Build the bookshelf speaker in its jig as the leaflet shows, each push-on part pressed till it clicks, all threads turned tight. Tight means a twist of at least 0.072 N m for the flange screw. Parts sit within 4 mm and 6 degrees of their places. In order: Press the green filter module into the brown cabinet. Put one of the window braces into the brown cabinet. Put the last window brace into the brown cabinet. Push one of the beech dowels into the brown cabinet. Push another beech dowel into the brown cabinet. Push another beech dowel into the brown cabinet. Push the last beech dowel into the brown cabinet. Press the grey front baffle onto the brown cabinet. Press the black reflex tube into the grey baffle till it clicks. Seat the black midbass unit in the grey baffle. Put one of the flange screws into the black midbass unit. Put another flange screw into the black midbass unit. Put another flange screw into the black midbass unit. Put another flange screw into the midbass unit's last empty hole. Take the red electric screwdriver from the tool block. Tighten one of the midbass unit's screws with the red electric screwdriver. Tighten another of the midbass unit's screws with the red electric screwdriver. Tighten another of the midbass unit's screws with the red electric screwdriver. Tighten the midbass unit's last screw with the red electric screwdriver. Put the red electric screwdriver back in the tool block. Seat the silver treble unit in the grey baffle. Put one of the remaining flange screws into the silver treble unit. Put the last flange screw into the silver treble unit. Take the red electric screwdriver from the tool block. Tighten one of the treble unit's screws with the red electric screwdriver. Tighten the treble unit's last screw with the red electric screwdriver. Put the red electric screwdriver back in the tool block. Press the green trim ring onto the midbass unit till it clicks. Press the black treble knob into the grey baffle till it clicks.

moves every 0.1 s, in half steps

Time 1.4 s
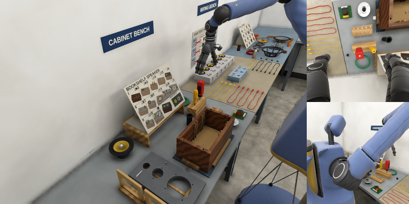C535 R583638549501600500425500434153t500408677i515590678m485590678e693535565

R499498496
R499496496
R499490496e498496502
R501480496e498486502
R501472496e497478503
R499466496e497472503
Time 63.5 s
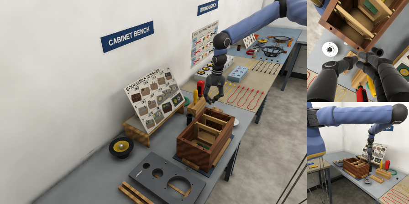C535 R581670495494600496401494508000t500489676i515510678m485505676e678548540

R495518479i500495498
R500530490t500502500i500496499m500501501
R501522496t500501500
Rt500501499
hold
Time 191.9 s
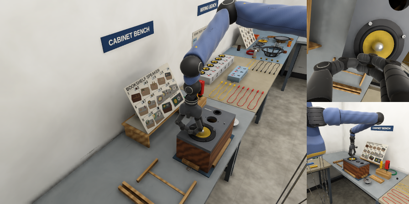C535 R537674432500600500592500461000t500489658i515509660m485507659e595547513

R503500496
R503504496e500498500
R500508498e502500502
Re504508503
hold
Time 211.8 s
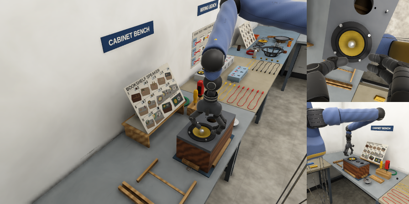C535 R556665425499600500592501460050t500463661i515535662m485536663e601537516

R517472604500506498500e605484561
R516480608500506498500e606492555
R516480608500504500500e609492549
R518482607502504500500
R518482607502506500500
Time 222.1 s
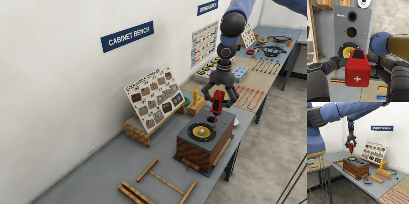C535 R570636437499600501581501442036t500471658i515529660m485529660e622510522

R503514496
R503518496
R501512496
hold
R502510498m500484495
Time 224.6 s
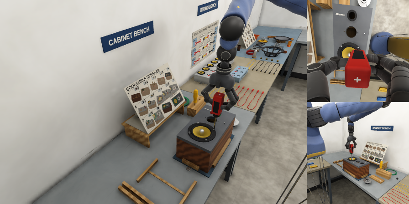C535 R570639437499600500581501442036t500470657i515528659m485528659e621513522

hold
hold
R500506498
hold
hold
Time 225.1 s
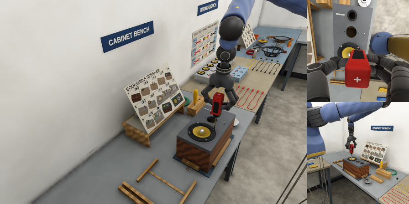C535 R570639437500600500581501442036t500471658i515528659m485529659e621513522

R503506496
hold
hold
hold
hold
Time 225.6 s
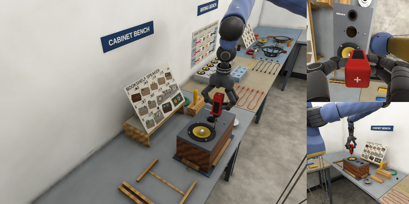C535 R570639437499600500582501443036t500470658i515528659m485529659e621513522

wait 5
Ri500484494m500483493
hold
hold
R503502496
R503496496
R503494496502498500500
R503494496502494500500
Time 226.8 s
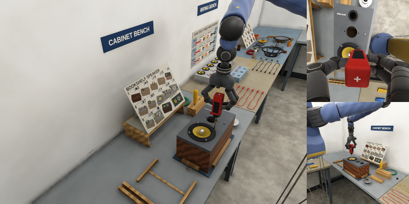C535 R570639437499600501584501445036t500470658i515528660m485529659e621513522

R501492496500494500500
R501488496500496500500
R500482498500498502500
R501478496e516488503
R503484496500500500500
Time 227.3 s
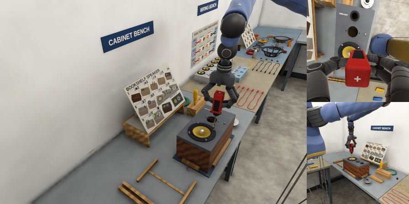C535 R570636437499600501585502448036t500471658i515528660m485529660e622511522

hold
hold
hold
R497478493
R494460485
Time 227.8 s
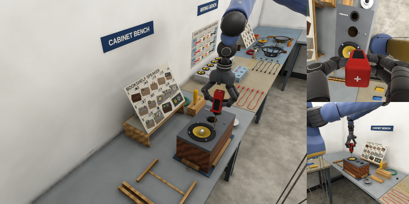C535 R570633437499600501585501448036t500471658i515528660m485529660e623509522

R481456468
R468464452e459474469
R452478437e436476457
R449492430
R456508438
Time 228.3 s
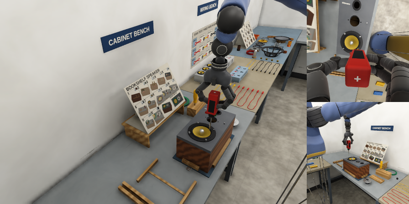C535 R559628423499600501585501448036t500471658i515528660m485529660e609502512

R471520454
R486530475
R496532489
R503520496
hold
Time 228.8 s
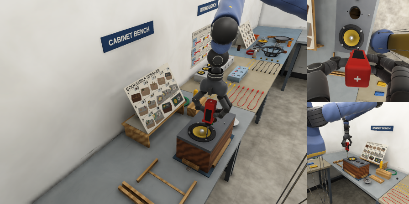C535 R556635419499600501585501447036t500471658i515528660m485529660e599508507

R501496496
hold
R501498496
R501508496e500506502
R500518498e496512499
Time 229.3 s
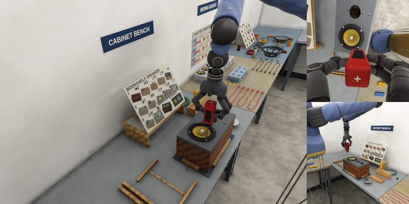C535 R556637419499600501585501448036t500471658i515528660m485529660e599508507

R500518498
R500512498
hold
hold
hold
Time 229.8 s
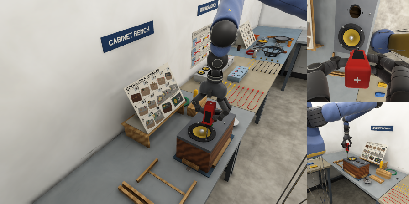C535 R556638419499600501585501448036t500470657i515528659m485528659e598509507

R502510498m500484495
hold
R503510496
hold
hold
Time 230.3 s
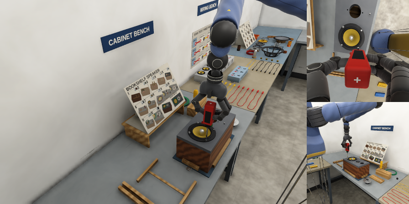C535 R556638419499600501585501448036t500470657i515528659m485528659e598509507

hold
hold
hold
hold
hold
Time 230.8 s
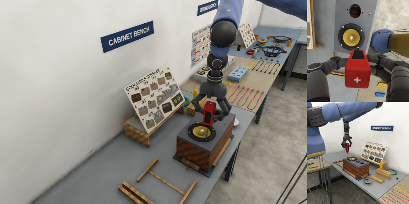C535 R556638419499600501585501448036t500470657i515528659m485528659e598510507

hold
R503508496
hold
R502508498
hold
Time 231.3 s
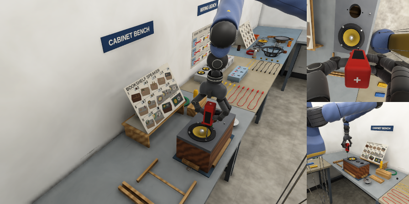C535 R556639419499600501585501448036t500470657i515528659m485528659e598510507

hold
hold
R503508496
hold
hold
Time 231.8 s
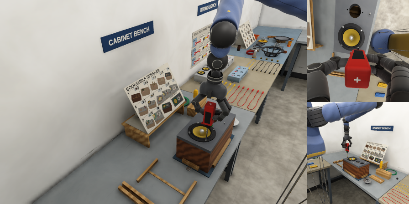C535 R556639419499600501585501448036t500470657i515528659m485528659e598510507

hold
hold
hold
R500508498
hold
